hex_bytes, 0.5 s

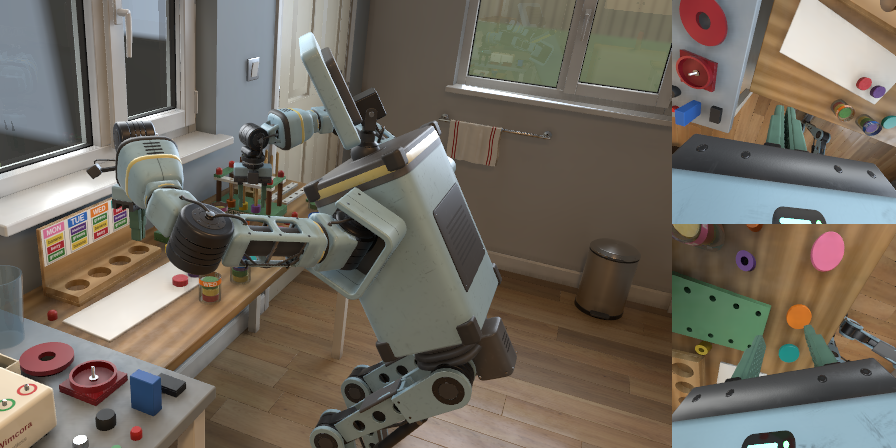R -199 686 1733, 0 100 1, 99 0 16, 55. L -374 559 1181, 0 100 -1, 22 1 97, 3. Base. Camera 832, 3 39 92, 100 -9 0

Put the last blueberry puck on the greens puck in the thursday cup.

3614769A4800800800809800800800800800800F10800800800
